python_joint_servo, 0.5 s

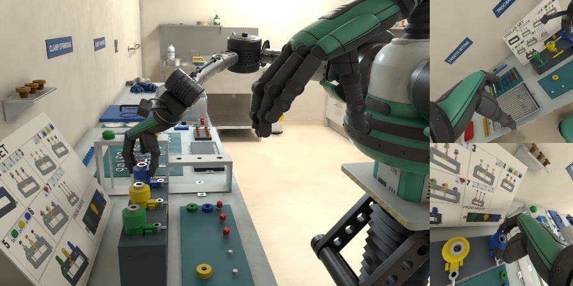R joints 97 30 -101 95 57 -89 104, 552 -112 162, 1 1 -100, 80 -59 0, 33, tips 14 23 124, 24 72 125, 6 71 125, -10 43 56, -22 42 51. L joints 90 90 -44 138 95 -95 48, 324 275 379, 0 0 -100, -100 0 0, 96, tips 15 12 123, 21 -106 124, 4 -106 125, -13 -107 122, -28 -104 102. Torso joints 344. Base. Camera 476 653 483, -11 -94 -32, -99 11 2
right.servo_j([1.691, 0.526, -1.755, 1.651, 0.992, -1.549, 1.810])
right.gripper.move(0.033)
right.move_thumb(0.014, 0.023, 0.124)
right.move_index(0.024, 0.072, 0.125)
right.move_middle(0.006, 0.071, 0.125)
right.move_ring(-0.010, 0.043, 0.056)
right.move_little(-0.022, 0.042, 0.051)
left.servo_j([1.571, 1.566, -0.776, 2.401, 1.653, -1.650, 0.838])
left.gripper.move(0.096)
left.move_thumb(0.015, 0.012, 0.123)
left.move_index(0.021, -0.106, 0.124)
left.move_middle(0.004, -0.106, 0.125)
left.move_ring(-0.013, -0.107, 0.122)
left.move_little(-0.028, -0.104, 0.102)
torso.move(0.344)
base.move(0.000, 0.000, 0.000)

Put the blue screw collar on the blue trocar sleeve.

right.servo_j([1.635, 0.116, -1.734, 0.943, 1.333, -2.001, 2.536])
right.gripper.move(0.018)
right.move_thumb(0.018, 0.050, 0.116)
right.move_index(0.022, 0.057, 0.121)
right.move_middle(0.006, 0.059, 0.121)
right.move_ring(-0.010, 0.043, 0.055)
left.servo_j([1.569, 1.564, -0.777, 2.400, 1.651, -1.649, 0.839])
